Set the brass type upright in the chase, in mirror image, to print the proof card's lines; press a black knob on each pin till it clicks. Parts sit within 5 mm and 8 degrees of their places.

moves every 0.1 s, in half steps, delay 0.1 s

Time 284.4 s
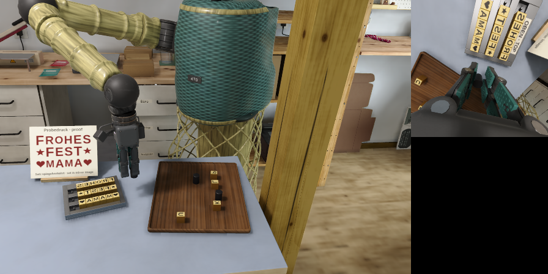C528 R444628442501600500461500592019e368535528

R377498487e455510552
R377504487e459516548
R379510486e463518545
R398516488e472518534
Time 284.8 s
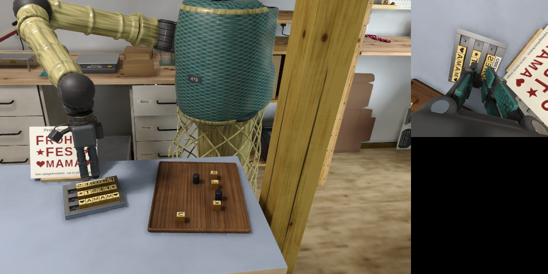C528 R417628439501600500461500592019e359539539

R421520491e481516522
R457522494e492512509
R486520498e497508501
R500514500499500502500e498508499
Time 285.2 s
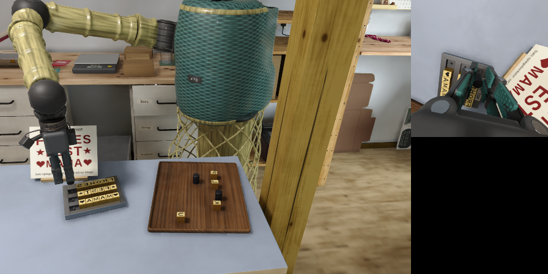C528 R406633438501600501461500592019e356542542

R503506499e502502496
R500502500e501500498
R500500500
hold
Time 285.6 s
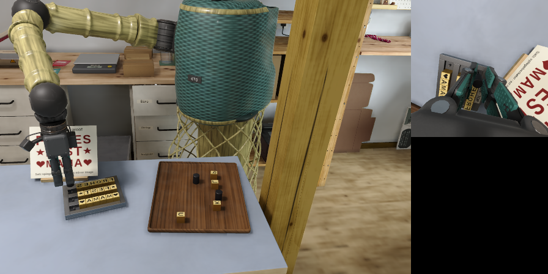C528 R406634438500600500461500592019e356542542

hold
R501508498
R501516498
R500520500
R500520500
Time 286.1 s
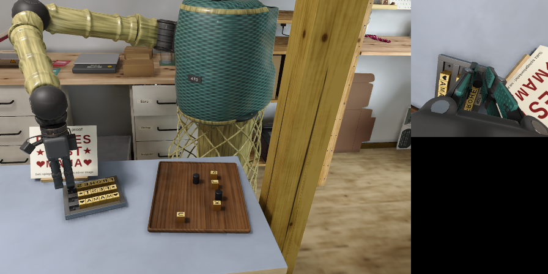C528 R406637438500600500461500592019e357543541

R500520500
R500516500
R500514500
R500514500e498512499
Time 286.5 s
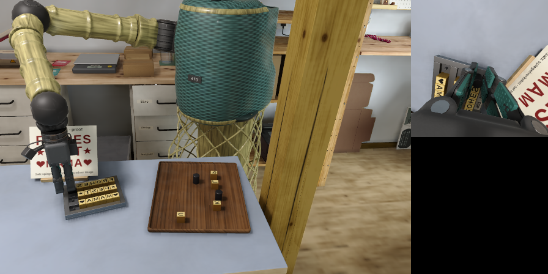C528 R406640438500600500461500592019e357545540

hold
R500502500
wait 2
R500510500499500502500
R500518500
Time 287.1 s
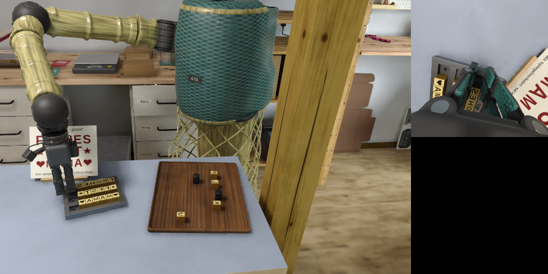C528 R406641438500600500461500592019e357546540

R500526500499500502500
R500532500499500502500
R498532499
hold
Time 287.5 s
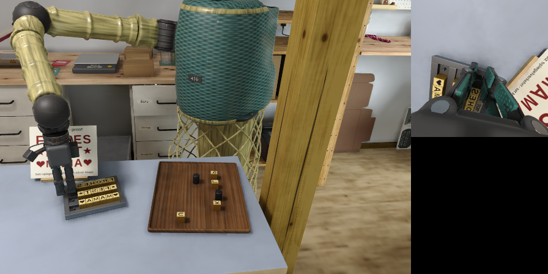C528 R406642438500600499460501592020e357546540

hold
hold
R498520499
R498514499
